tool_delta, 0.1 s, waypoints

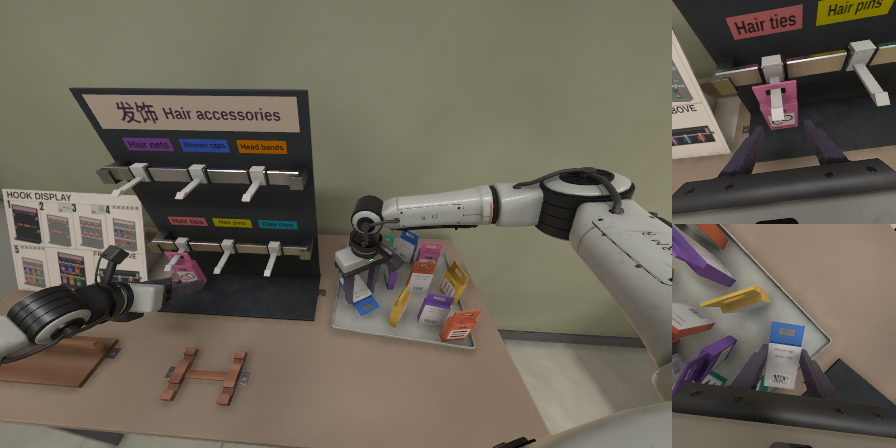R 64 516 360, 0 100 1, -89 0 -46, 57. L -395 477 360, 4 69 72, 100 0 -6, 74. Base. Head -18 38. Camera 577, 0 62 79, 100 0 0

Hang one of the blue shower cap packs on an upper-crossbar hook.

R501502426500500499496 L490535458491504508501 B500500500 E503499
